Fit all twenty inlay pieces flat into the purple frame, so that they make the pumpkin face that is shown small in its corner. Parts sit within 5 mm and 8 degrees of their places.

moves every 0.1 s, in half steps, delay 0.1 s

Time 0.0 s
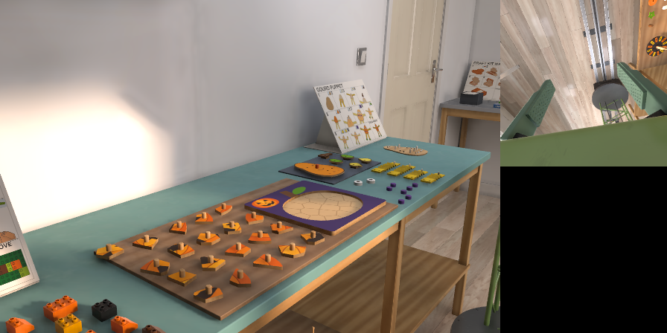C516 R627550408500600500424500565104e663397472

hold
B500500496
B501500486
B501500472
B502500459
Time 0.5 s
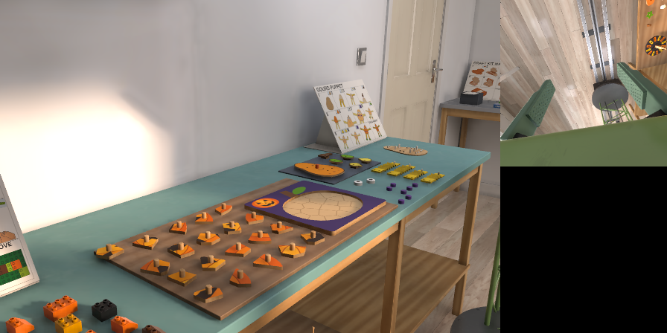C516 R622550411500600500426500567104e661397473

B502500447
B503500438
B503501432
B503501428
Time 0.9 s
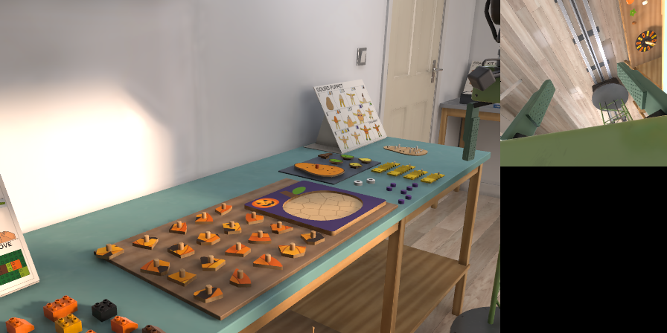C516 R592550432500600500438500578104e642397485

B503500426
B503501428
B502501433
B502500441
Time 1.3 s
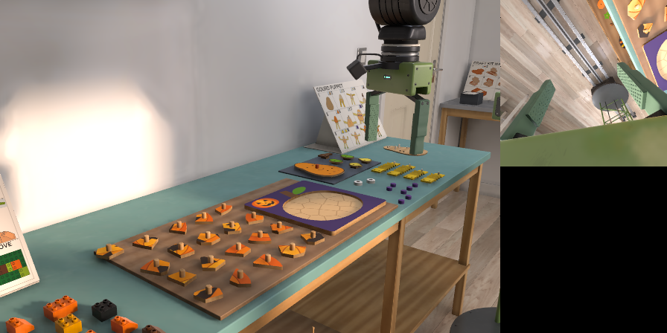C516 R560550466500600500457500590104e620397507

B502501450
B502501461
B501500475
B500500488
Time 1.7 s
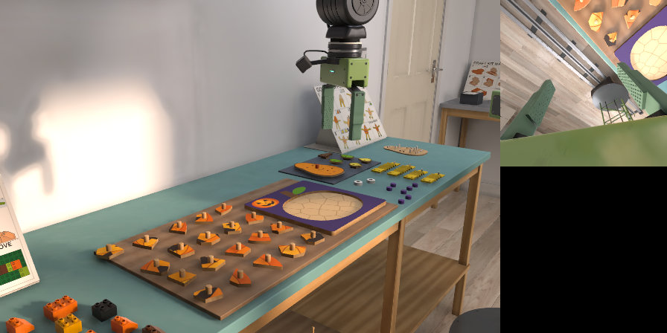C516 R543550490500600500470500595104e607397524

hold
hold
hold
hold
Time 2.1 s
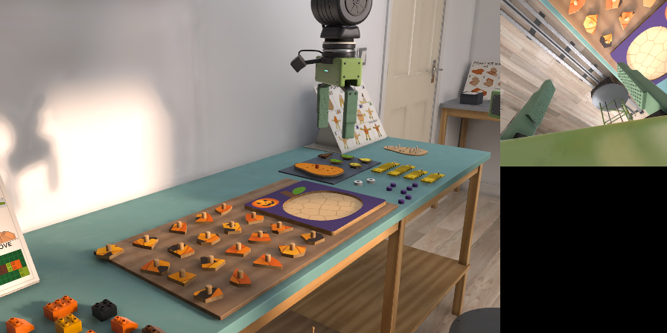C516 R542550492500600500471500596104e606397527

R501498504
R501496514502500498500
R502488534502502491500
R500478555503502487500
R502470580504502483500
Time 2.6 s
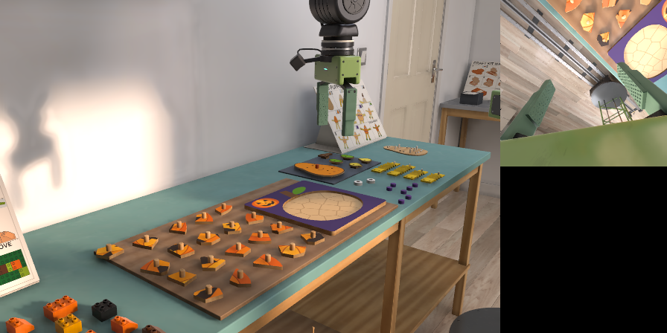C516 R542549496503600501471500596104e606396529

R503464596505502478500
R503460602505502476500
R505460601507502476500
R505460601507504478500
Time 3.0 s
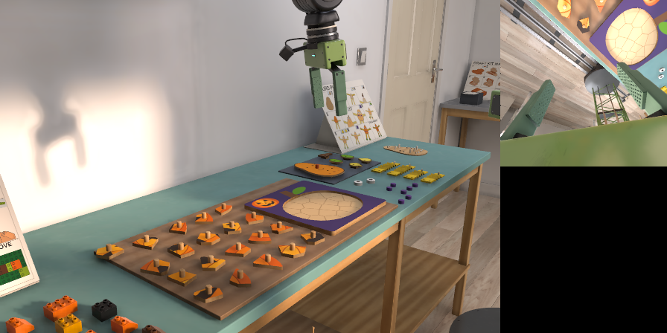C516 R543540518520598504473501596104e603392545

R504462598507504478500
R503466585508502480500
R501474567507502484500
R502484543504500489500
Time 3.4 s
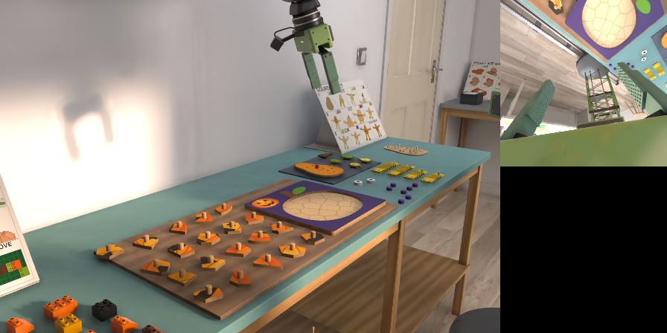C516 R544533536533594508475501597104e601391554

R501492522
hold
hold
R500500500
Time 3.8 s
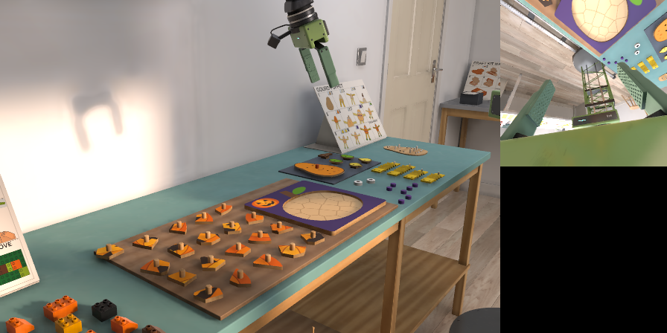C516 R544531542537592509475500597104e600391557

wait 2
R495500495
R487502489498500502500
R467508473497498505500
R449512454498496509500
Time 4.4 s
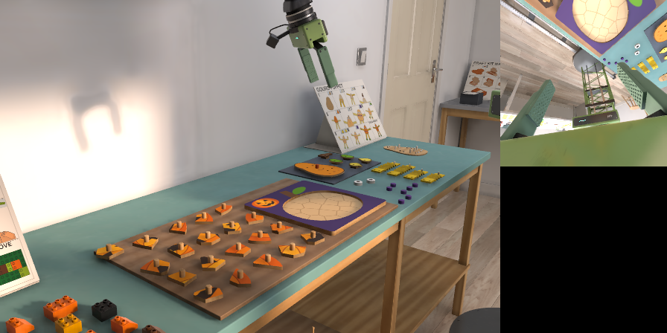C516 R542531541537593509475501597104e600392556

R430518438497496513500
R420518428495496513500
R413518425493494516500
R411520424493494516500
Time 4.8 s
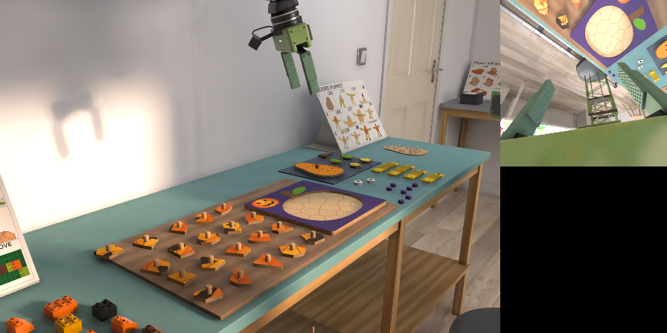C516 R526534527528596507472501596104e593401547

R415518423495494515500
R411520424496494517500
R410520422494494518500
R413518424493494516500
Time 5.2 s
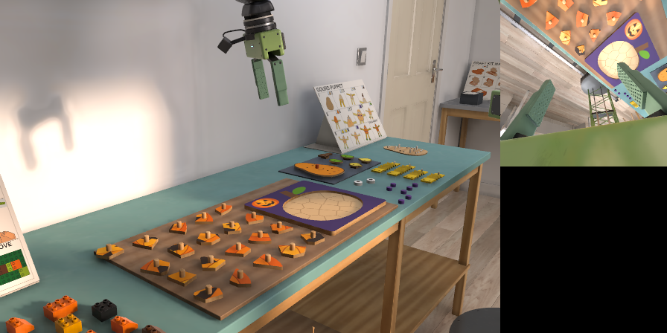C516 R509538512518598505468501595104e588410541

R413518425496494517500
R413520425496494517500
R423516433495496515500
R437514447495496513500
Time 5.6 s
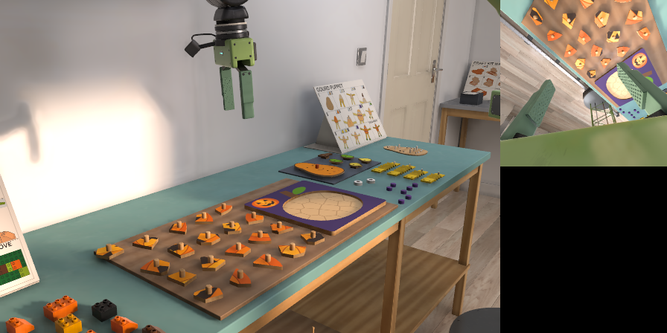C516 R490542496507600502463500593104e581424532

R461508464
R479502480499498504500
hold
hold
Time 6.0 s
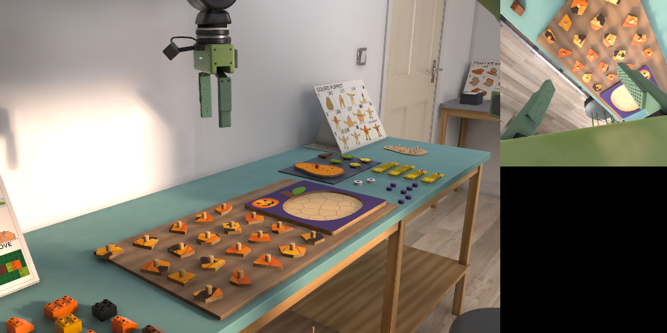C516 R481544487501600501461500592104e577432528

R500500500
hold
R500502500500500500460
R506500501500500500460
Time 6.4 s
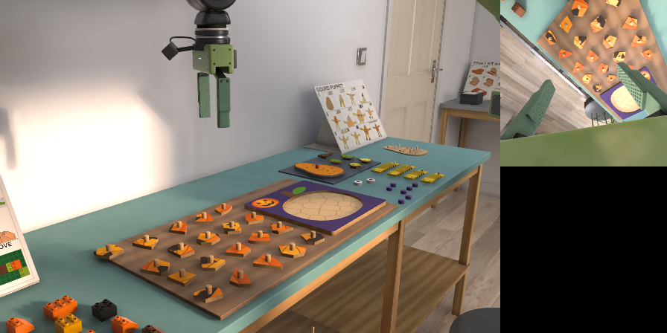C516 R481544487501600500461500592104e577432528

R514500499500500500460
R536500496500498500460
R558504493500496500460
R578504490500494500460
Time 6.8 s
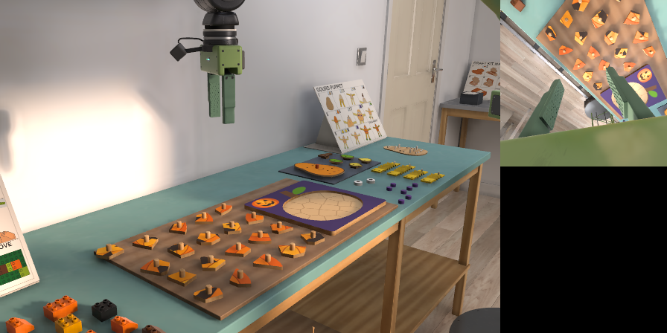C516 R486544487500600500460500592061e579429527

R590504490500494500471
R584506489500496500500
R568506493500496500500
R542508495
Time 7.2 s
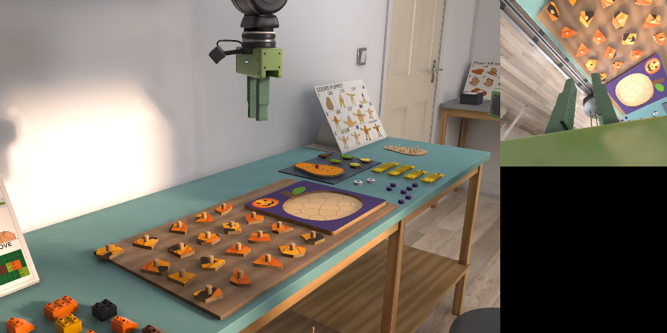C516 R504545484500600500457500590025e589417525

R522506497
hold
hold
R500500500
hold
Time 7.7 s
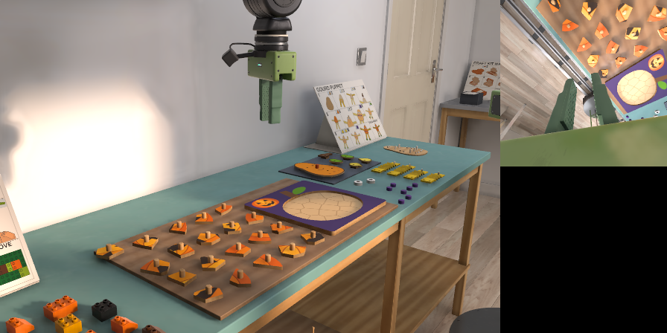C516 R509546484500600500456500590025e591414525

hold
R500504500
R500514500e500512500
R500522500e500524502
R500530500e500532502
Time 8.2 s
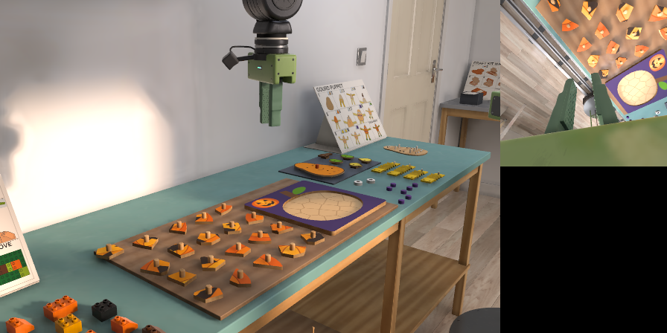C516 R509549484500600500456500590025e591415524

R500536500e500536500
R500544500e498542500
R500552500e498546498
R500550500e498546498
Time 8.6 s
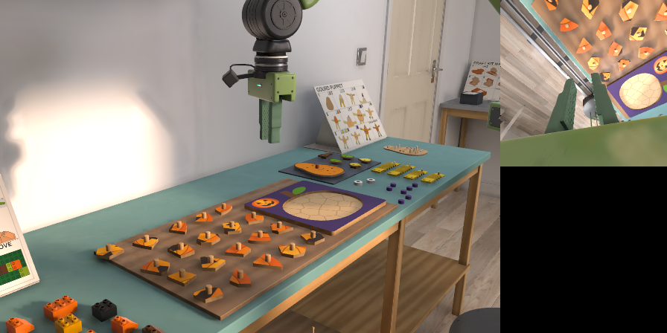C516 R509559484500600500456500590025e591426524

R500542500e500542500
R500540500e500542500
R500542500e500542500
R500544500e500542500
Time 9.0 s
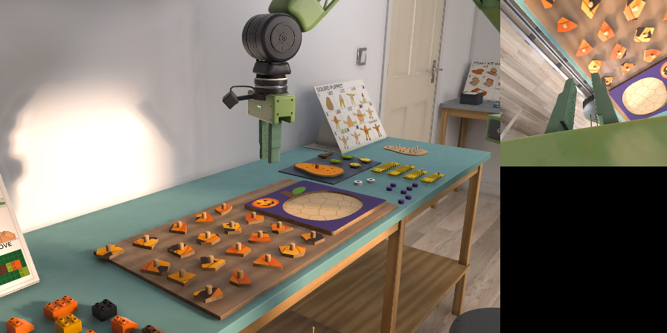C516 R509569484500600500456500590025e591435524

R500540500e500540502
R500540500e500540500
R500540500e500540500
R500538500e500538502
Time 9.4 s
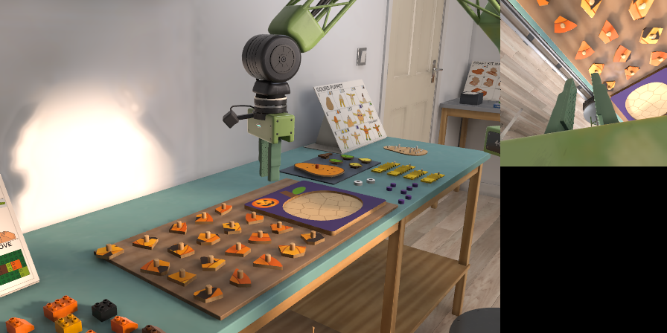C516 R509578484500600500456500590025e591444524

R500536500e500538502
R500540500e500540500
R500542500e500540500
R500538500e500538500
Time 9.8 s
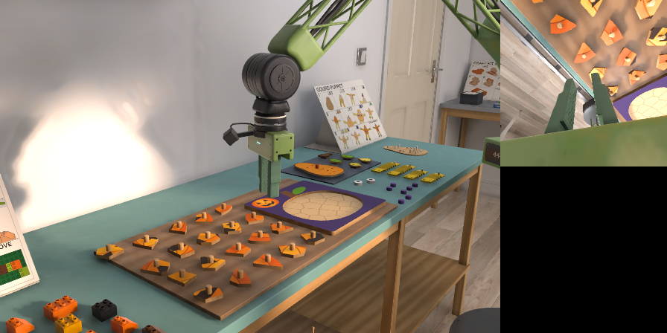C516 R509586484500600500456500590025e591451524

R500538500e500538500
R500538500e500538500
R500540500e500538500
R500536500e500536502
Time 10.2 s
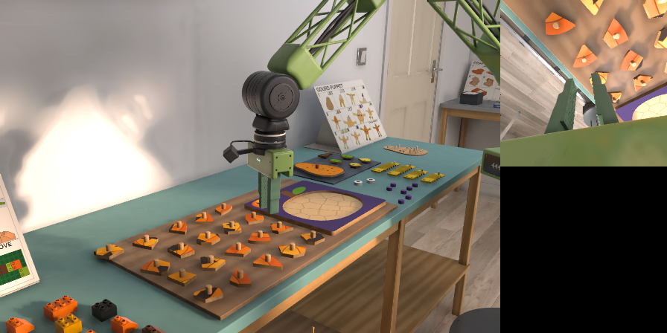C516 R508594484500600500456500590025e591459524

R500536500e500538502
R500538500e500540502
R500540500e500540500
R500540500e500538500
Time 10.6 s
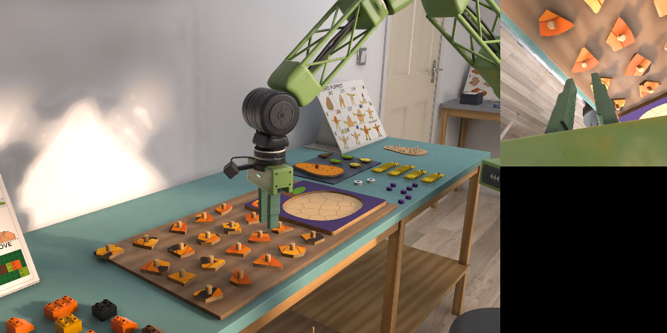C516 R508603484500600500456500590025e591470524

R500538500e500538500
R500538500e500538500
R500536500e500536502
R500530500e502534502
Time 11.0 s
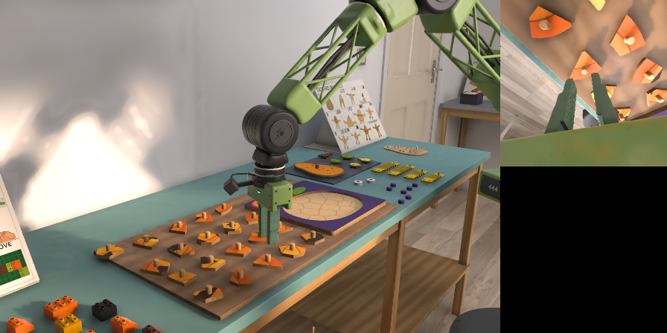C516 R509611484500600500456500590025e591476524

R500520500e505526503
R500510500e502514502
hold
hold
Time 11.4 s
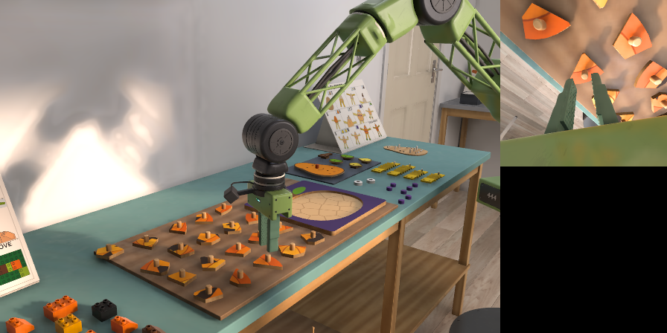C516 R509614484500600500456500590025e592482525

hold
hold
hold
R500512500
R500524500
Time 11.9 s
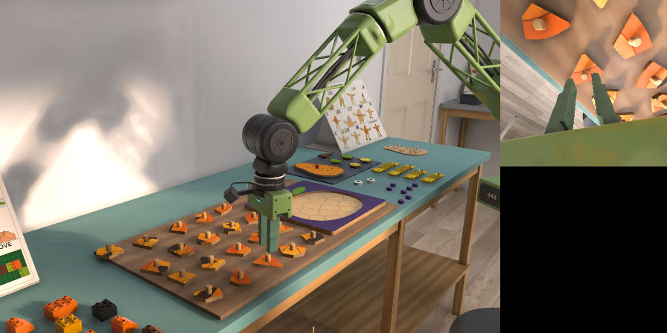C516 R509614484500600500456500590025e591482525

R500528498
R502524500
R502518500
R500512500
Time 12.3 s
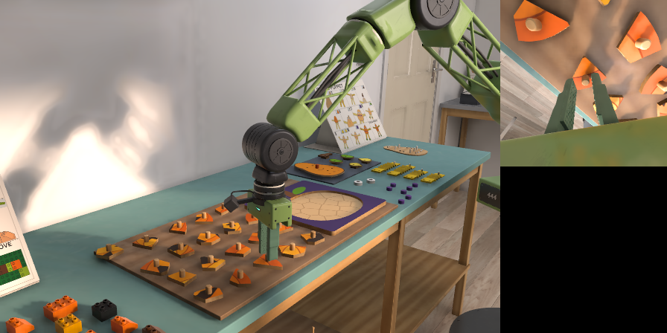C516 R509619484500600500456500590025e590484524

hold
hold
R500502500498500500483
hold
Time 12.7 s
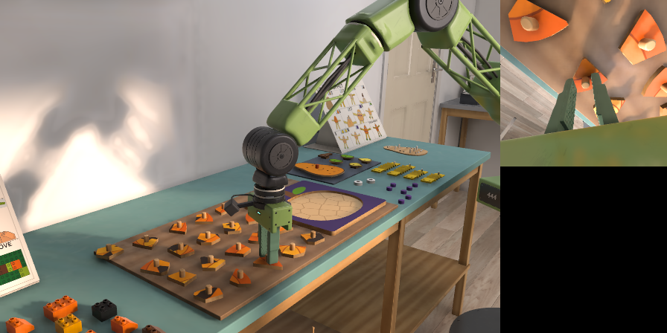C516 R509621484500600500456500590025e589485523

R500500500
hold
hold
hold
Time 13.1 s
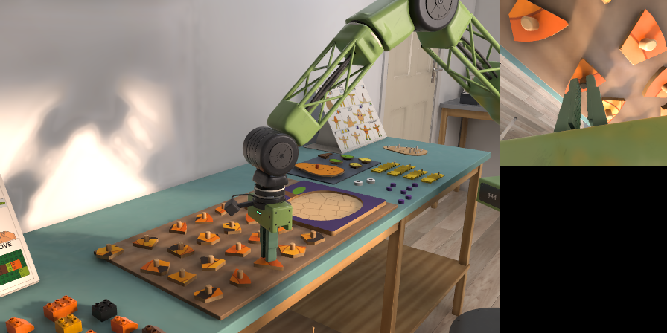C516 R509621484500600499456500590011e589485524

hold
hold
R500488500
R500474500
R503460505500498500500
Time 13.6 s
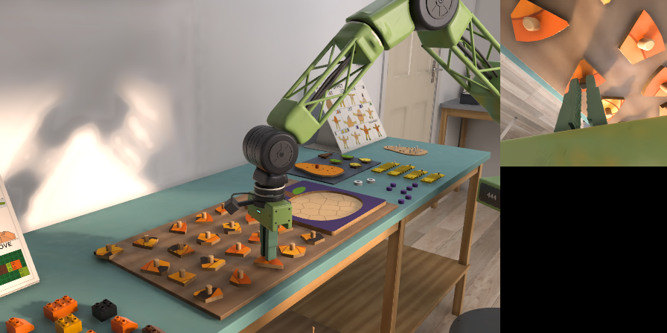C516 R509619484500600499456500590011e590484524

R505456513
R516464533500494500500
R525482556500488500500
R534494578500484500500
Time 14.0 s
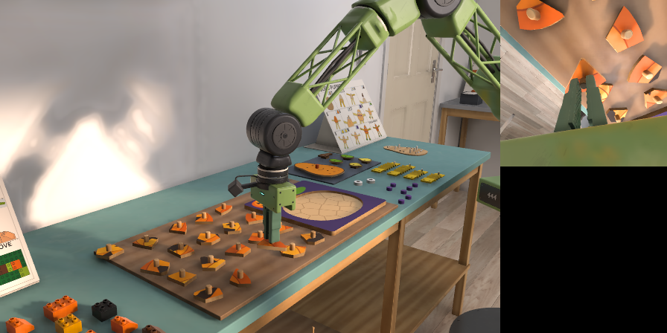C516 R512611491500600499451500587011e594476529

R541498591500482500500
R545498598500480500500
R546500600502480500500
R546500600502480498500
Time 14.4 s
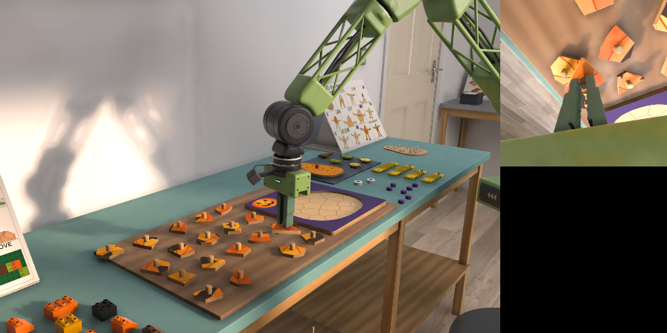C516 R520611509499600499441500581011e597468538

R547500598502482498500
R547498600500482500500
R546498600500480500500
R544500601502480500500
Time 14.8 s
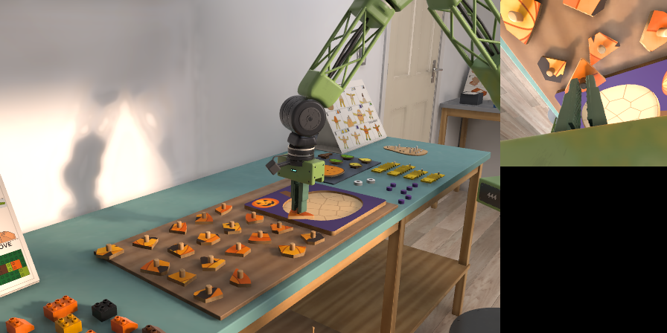C516 R530611531500600499430500571011e601460551

R545500598502480500500
R547500600500480498500
R546500600500480498500
R546500600502480500500
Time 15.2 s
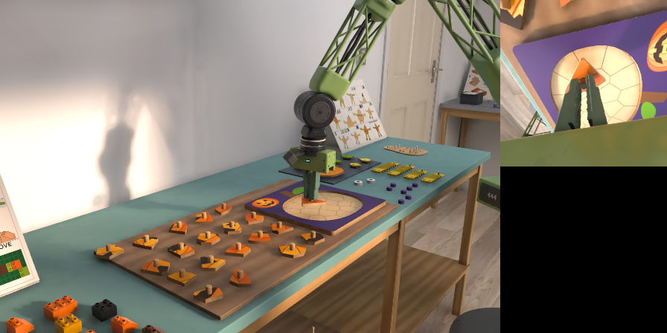C516 R540611553500600499420501559011e605454564

R545500598502480500500
R546498600502480500500
R545500598502482500500
R544500593500482500500
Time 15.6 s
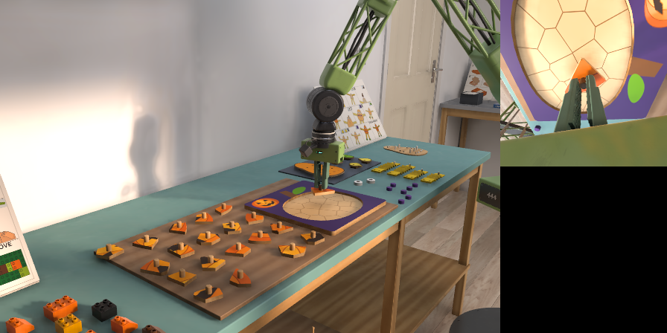C516 R551611575500600500411500546011e609449578

R538500584500484498500
R529502563502488500500
R518508541502492500500
R509518521
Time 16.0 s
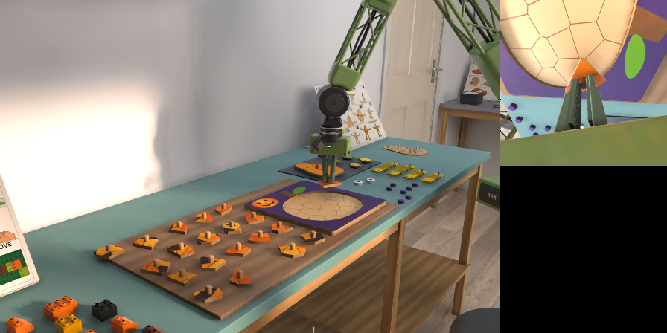C516 R558611591500600500407500536011e612446589

R504524507
R500524500
R500518500
R500510500
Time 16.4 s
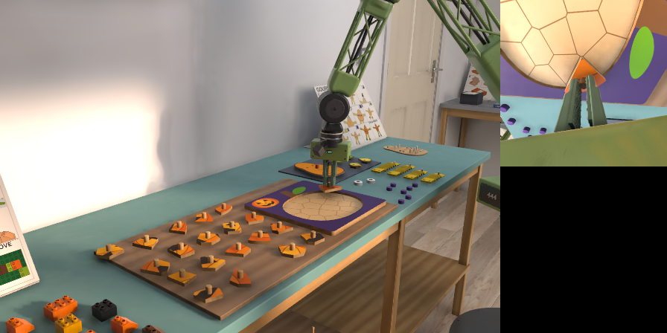C516 R559616593500600500407500536011e609448591

hold
hold
R502502500
R504504501
R504506501
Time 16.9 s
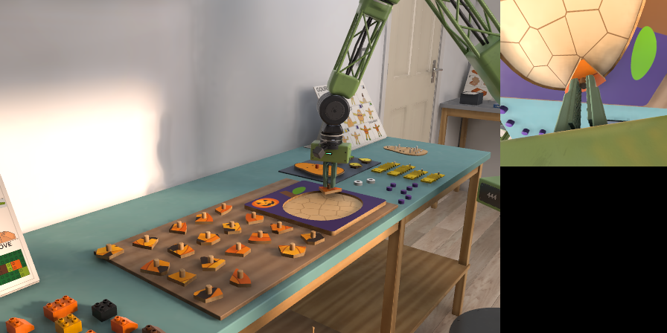C516 R559617593500600500407500536011e608449591

R502508500
R500510500
R500510502
R500506502
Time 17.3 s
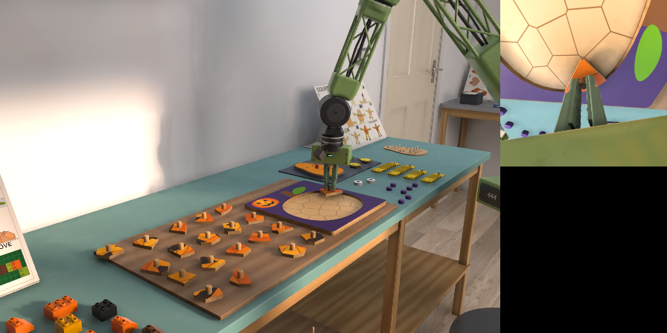C516 R559619593500600500407500536011e607450591

R500504502
hold
hold
hold
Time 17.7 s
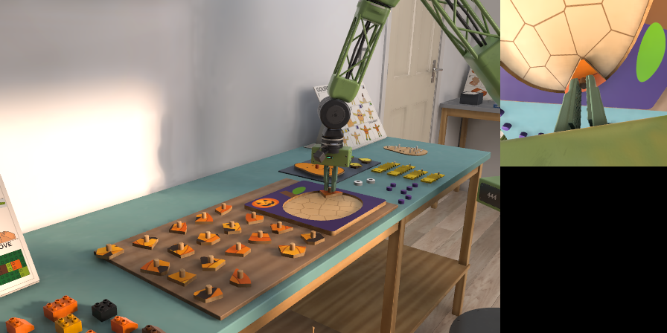C516 R559620593500600500407500536011e606451591

R500500500500500500515
hold
hold
hold
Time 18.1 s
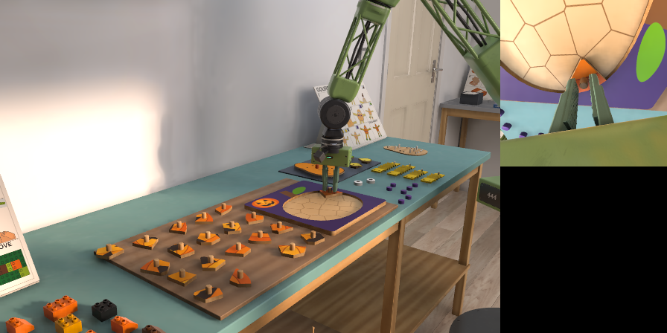C516 R559620593500600500407500536025e606451591

R500494500
R500484500
R495474497
R488470494500504500500
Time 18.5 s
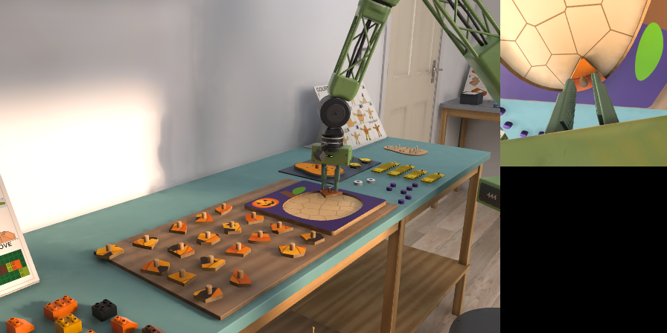C516 R559618593500600500407500536026e607450591

R472478486500512500500
R449490473500520500500
R428498461500526500500
R416500454500530500500
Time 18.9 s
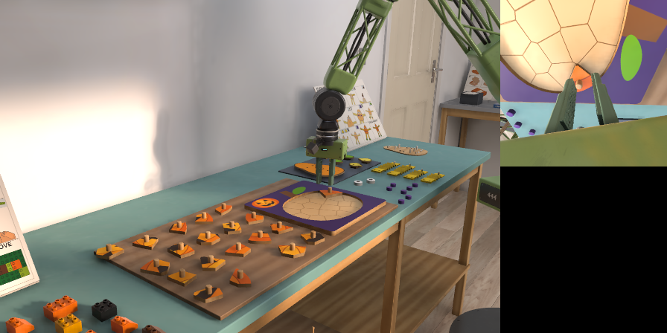C516 R553614590500600500410500544026e608449589

R409500451500534500500
R404502450500536500500
R404502450500536500500
R404500450500536502500
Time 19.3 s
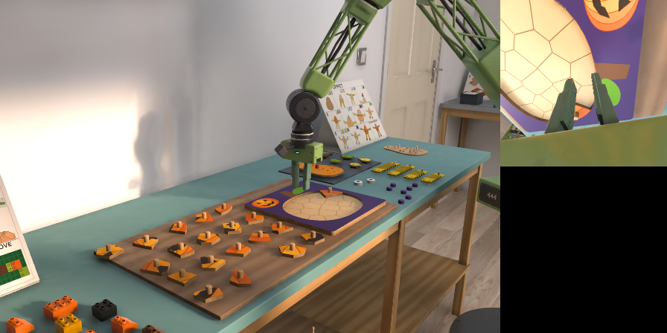C516 R533613579501600500424501565026e600456582

R404500448500534502500
R404502450498534502500
R404502450498536502500
R406500450500536500500
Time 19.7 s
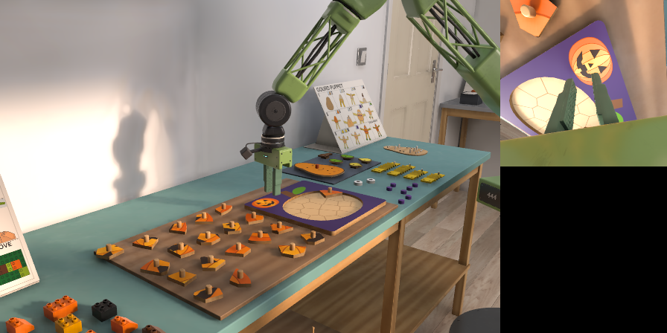C516 R512614568501600500444500583026e591466575

R406500448500536500500
R404502448500534502500
R404500450500534502500
R405502452498534502500
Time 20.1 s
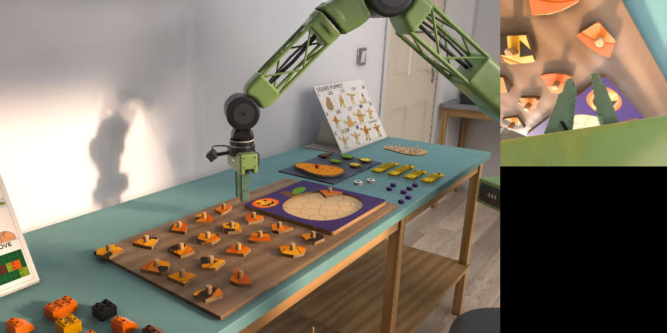C516 R491613557501600500468500595026e581478569

R416502456498532502500
R430502463500526502500
R449504475500518502500
R472506486500510502500
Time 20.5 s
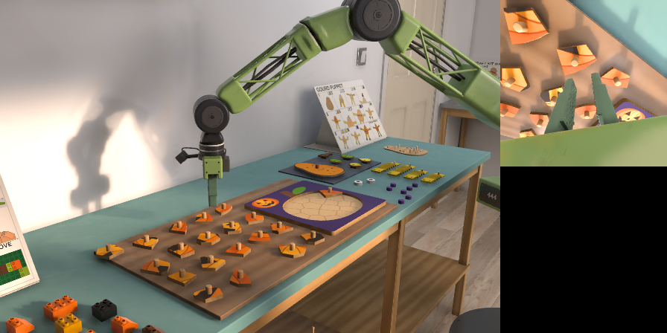C516 R473614547501600500492500600026e572492563

R488504494498504500500
hold
hold
R500500500500500502500
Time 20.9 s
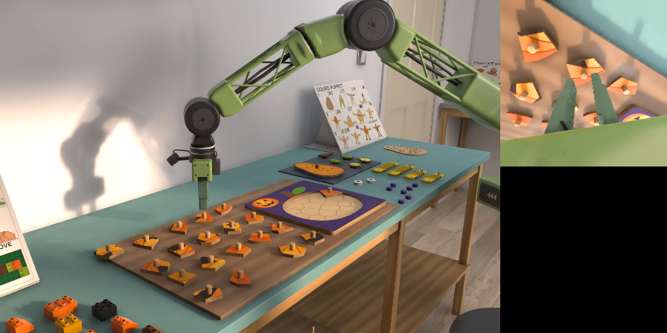C516 R469615546501600500496500600026e569496562

R500500500
hold
R500506500
R500518498
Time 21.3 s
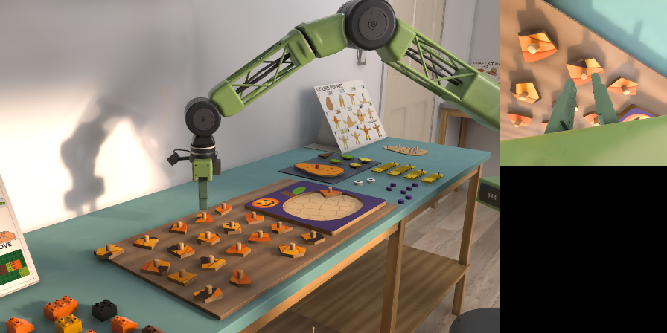C516 R469614545500600500496500600026e570496562

R500524498
R500524500
R500522500
R500516500
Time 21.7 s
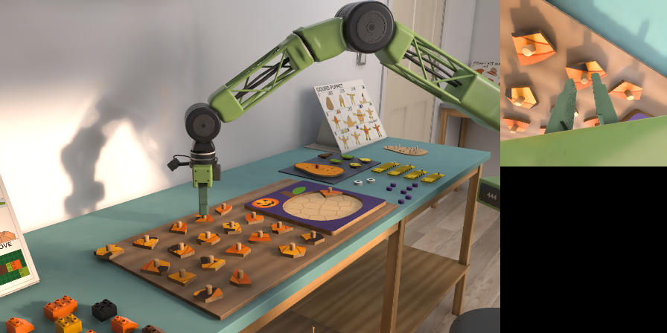C516 R469619545500600500496500600026e568499562

R500506500
hold
R500500500500500500483
hold
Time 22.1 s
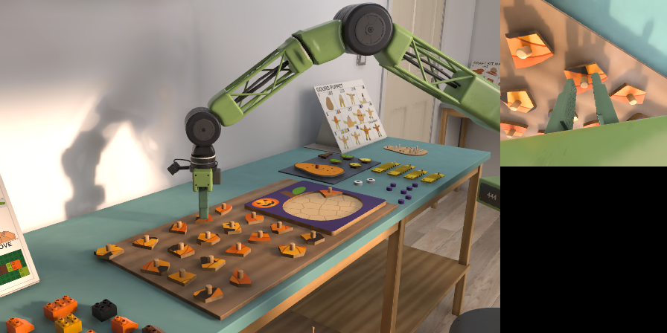C516 R469621545500600500496500600026e568499562

hold
hold
hold
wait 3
R500488500
